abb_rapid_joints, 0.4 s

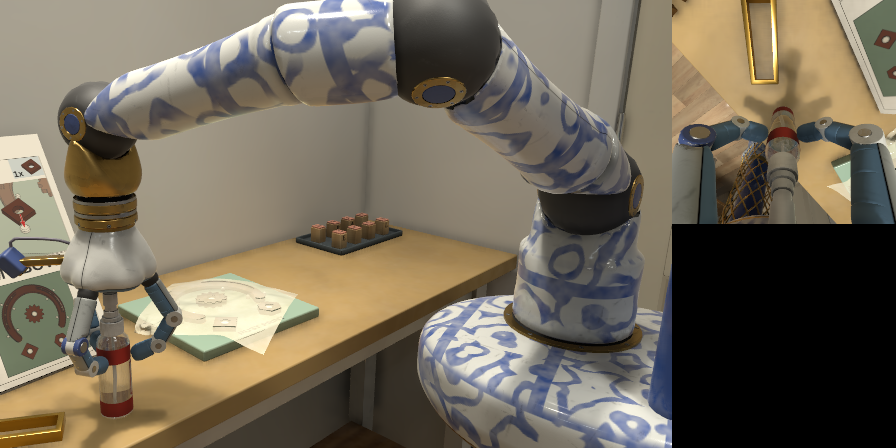R joints -78 61 -67 85 57 72 80, 465 344 61, 0 0 -100, 26 -97 0, 34, tips 0 -27 132, 21 11 132, -21 12 133. Torso joints 480. Base. Camera -24 780 383, 45 -85 -26, -88 -48 3
MoveAbsJ [-78.3,60.9,-66.6,84.9,57.1,72.2,79.9], vmax, fine, tool0;
g_MoveTo 34.1;
Set_thumb [0.0,-27.4,131.8];
Set_index [21.4,11.3,132.4];
Set_middle [-20.6,11.5,132.6];
Set_torso [480.1];
Set_base [0.0,0.0,0.0];

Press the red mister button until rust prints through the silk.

g_MoveTo 42.9;
Set_thumb [0.0,-29.7,132.8];
Set_index [25.7,14.0,132.4];
Set_middle [-25.7,15.0,132.6];
Set_base [-0.1,0.1,0.0];
